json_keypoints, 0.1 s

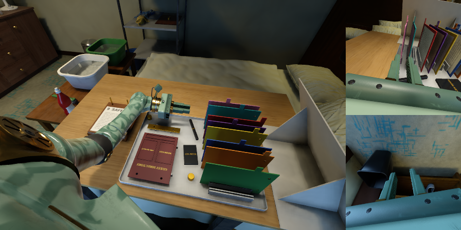R 23 -442 456, 10 -41 -91, 79 59 -18, 30. L 564 318 879, 54 -84 -9, -84 -53 -8, 15. Base. Head 39 46. Camera 134 51 1360, 54 44 -72, 63 -78 0
{"right": {"points": [11.2, -392.9, 564.2, 3.6, -457.1, 460.1, 42.7, -427.7, 451.0]}, "left": {"points": [499.2, 418.7, 889.8, 548.7, 308.7, 877.4, 578.3, 327.3, 880.4]}, "base": [0.0, 0.0, 0.000], "head": [0.681, 0.802]}

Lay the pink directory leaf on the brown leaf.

{"right": {"points": [10.9, -393.0, 564.3, 3.4, -457.2, 460.2, 42.5, -427.8, 451.1]}, "left": {"points": [523.5, 410.5, 884.9, 567.0, 297.3, 882.3, 597.6, 314.5, 882.8]}, "head": [0.679, 0.803]}
